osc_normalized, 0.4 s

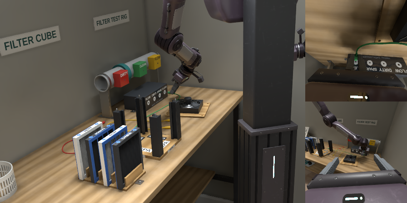R 324 -209 1045, 33 94 -7, 93 -32 17, 110. L 578 166 846, 36 44 -82, -77 64 0, 10. Base. Camera -1189 544 1425, 93 -14 -33, -18 -98 -8

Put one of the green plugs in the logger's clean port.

[0.000, 0.000, 0.000, 0.000, 0.000, 0.000, -1.00, 0.016, 0.016, -0.002, 0.000, 0.000, 0.000, 1.00, 0.000, 0.000, 0.000]
